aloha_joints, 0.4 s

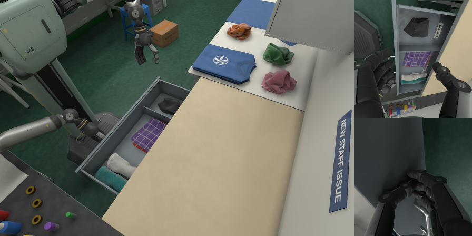R joints 48 42 -120 115 43 -64 -103, 435 -118 681, 69 10 -72, -73 10 -68, 0, tips 0 0 142, 23 -1 144, 0 12 148, -23 -1 144. L joints 121 70 -119 125 -66 3 -35, 482 296 952, 26 -20 -95, 97 5 25, 79, tips 0 49 145, 23 -47 147, 0 -47 147, -23 -48 147. Torso joints 693. Base. Camera 1054 -358 1592, -32 49 -81, 87 49 -4
[2.105, 1.229, -2.073, 2.181, -1.159, 0.053, -0.603, 0.63, 0.000, 0.049, 0.145, 0.023, -0.047, 0.147, 0.000, -0.047, 0.147, -0.023, -0.048, 0.147, 0.836, 0.725, -2.098, 2.008, 0.753, -1.110, -1.793, 0.00, 0.000, 0.000, 0.142, 0.023, -0.001, 0.144, 0.000, 0.012, 0.148, -0.023, -0.001, 0.144, 0.693, 0.000, 0.000, 0.000]

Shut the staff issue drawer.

[2.104, 1.227, -2.073, 2.178, -1.158, 0.054, -0.603, 0.63, 0.000, 0.050, 0.145, 0.023, -0.048, 0.147, 0.000, -0.048, 0.147, -0.023, -0.048, 0.147, 0.832, 0.736, -1.992, 1.946, 0.586, -1.071, -1.691, 0.00, 0.000, -0.001, 0.142, 0.023, 0.000, 0.145, 0.000, 0.005, 0.145, -0.023, 0.000, 0.145, 0.693, 0.000, 0.000, 0.000]
